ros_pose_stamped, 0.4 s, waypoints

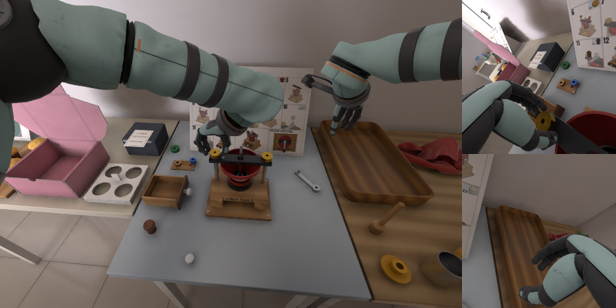R 601 -277 201, 0 0 -100, 54 -84 0, 34, tips 13 16 104, 20 63 105, 5 63 105. L 536 46 174, 1 1 -100, -40 -91 -1, 31, tips 12 -17 105, 20 -61 105, 6 -61 105. Base. Camera 181 1 502, 73 1 -68, 1 -100 0
right_pose: {position: {x: 0.6009, y: -0.2771, z: 0.2013}, orientation: {x: -0.960, y: -0.281, z: 0.001, w: 0.002}}
right_gripper: {position: 0.0343}
right_thumb: {thumb_x: 0.0128, thumb_y: 0.0157, thumb_z: 0.1042}
right_index: {index_x: 0.0198, index_y: 0.0628, index_z: 0.1055}
right_middle: {middle_x: 0.0052, middle_y: 0.0625, middle_z: 0.1049}
left_pose: {position: {x: 0.5355, y: 0.0461, z: 0.1739}, orientation: {x: -0.978, y: 0.206, z: -0.003, w: 0.003}}
left_gripper: {position: 0.0308}
left_thumb: {thumb_x: 0.0120, thumb_y: -0.0173, thumb_z: 0.1047}
left_index: {index_x: 0.0202, index_y: -0.0606, index_z: 0.1050}
left_middle: {middle_x: 0.0059, middle_y: -0.0608, middle_z: 0.1049}
base: {forward: 0.0000, left: 0.0000, turn_left: 0.000}

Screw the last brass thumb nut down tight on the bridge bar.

right_pose: {position: {x: 0.6004, y: -0.2783, z: 0.2015}, orientation: {x: -0.960, y: -0.281, z: 0.000, w: 0.002}}
right_thumb: {thumb_x: 0.0128, thumb_y: 0.0163, thumb_z: 0.1042}
right_index: {index_x: 0.0193, index_y: 0.0623, index_z: 0.1055}
right_middle: {middle_x: 0.0052, middle_y: 0.0626, middle_z: 0.1049}
left_pose: {position: {x: 0.5348, y: 0.0451, z: 0.1744}, orientation: {x: -0.978, y: 0.207, z: -0.003, w: 0.004}}
left_gripper: {position: 0.0211}
left_thumb: {thumb_x: 0.0130, thumb_y: -0.0233, thumb_z: 0.1037}
left_index: {index_x: 0.0202, index_y: -0.0566, index_z: 0.1050}
left_middle: {middle_x: 0.0049, middle_y: -0.0568, middle_z: 0.1049}
base: {forward: 0.0000, left: 0.0001, turn_left: 0.000}
